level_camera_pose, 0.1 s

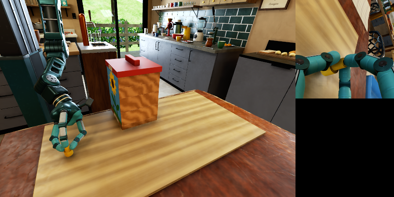R -238 338 314, 31 36 -88, -75 -48 -46, 9, tips 0 -17 151, 7 4 148, -12 7 151. Base. Camera 400, 1 48 88, 100 -3 0
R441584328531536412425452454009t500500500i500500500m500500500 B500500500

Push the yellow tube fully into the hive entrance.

R440584335525556421430454445000t500506497i498499499m509495495
